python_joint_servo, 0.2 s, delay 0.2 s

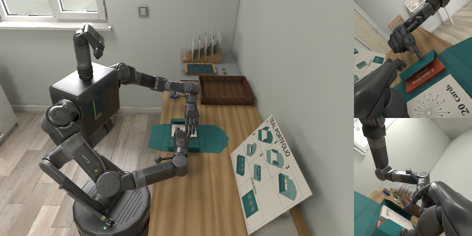R joints 54 12 -54 69 133 -69 -86, 435 113 77, -28 76 -59, -21 55 81, 39, tips 15 9 124, 15 84 125, 6 44 75, -10 40 66, -21 39 60. L joints 31 53 -19 108 94 -71 -43, 445 226 51, 8 -21 -97, -34 91 -22, 96, tips 16 38 105, 21 -130 107, 4 -130 108, -12 -131 104, -30 -124 85. Torso joints 229. Base. Camera 771 -752 907, -30 74 -61, 93 38 1
right.servo_j([0.943, 0.217, -0.935, 1.212, 2.318, -1.205, -1.498])
right.gripper.move(0.039)
right.move_thumb(0.015, 0.009, 0.124)
right.move_index(0.015, 0.084, 0.125)
right.move_middle(0.006, 0.044, 0.075)
right.move_ring(-0.010, 0.040, 0.066)
right.move_little(-0.021, 0.039, 0.060)
left.servo_j([0.537, 0.927, -0.327, 1.881, 1.633, -1.242, -0.745])
left.gripper.move(0.096)
left.move_thumb(0.016, 0.038, 0.105)
left.move_index(0.021, -0.130, 0.107)
left.move_middle(0.004, -0.130, 0.108)
left.move_ring(-0.012, -0.131, 0.104)
left.move_little(-0.030, -0.124, 0.085)
torso.move(0.229)
base.move(0.000, 0.000, 0.000)

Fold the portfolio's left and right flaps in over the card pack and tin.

right.servo_j([0.943, 0.216, -0.935, 1.207, 2.319, -1.208, -1.502])
right.gripper.move(0.040)
right.move_thumb(0.016, 0.008, 0.124)
right.move_index(0.015, 0.085, 0.125)
left.servo_j([0.226, 0.912, 0.036, 1.792, 2.052, -1.195, -1.113])
left.move_thumb(0.015, 0.037, 0.106)
left.move_index(0.021, -0.129, 0.108)
left.move_little(-0.030, -0.125, 0.083)
